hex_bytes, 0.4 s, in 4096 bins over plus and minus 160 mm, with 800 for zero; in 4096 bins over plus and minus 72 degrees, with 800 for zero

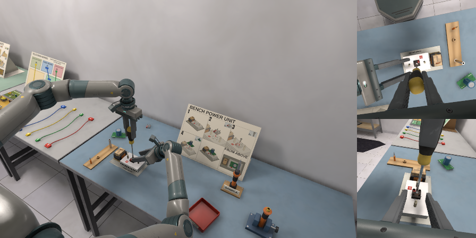R -169 857 855, -69 61 39, 49 0 87, 47. L -202 726 875, 1 100 -1, -85 1 52, 29. Base. Camera 938, 3 58 82, 100 -5 0

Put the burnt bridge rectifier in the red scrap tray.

800800800800800800A177FB7FE81C800800800DAD800800800
